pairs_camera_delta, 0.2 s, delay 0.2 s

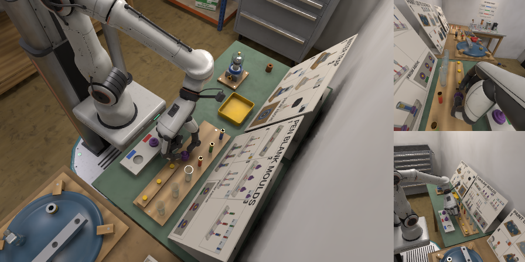R -41 80 849, 19 79 59, -82 46 -34, 10, tips 24 44 154, 25 89 157, 9 62 105, -14 57 94, -31 56 84. Camera 802, 6 -52 -85

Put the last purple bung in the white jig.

position x=+0 y=-1 z=+0 rotation rx=+0.0 ry=+0.1 rz=-0.1 grip=-7 thumb thumb_x=+0 thumb_y=+5 thumb_z=+0 index index_x=+1 index_y=-5 index_z=+0 middle middle_x=+0 middle_y=+0 middle_z=+0 ring ring_x=+0 ring_y=+0 ring_z=-1 little little_x=+1 little_y=+0 little_z=-1
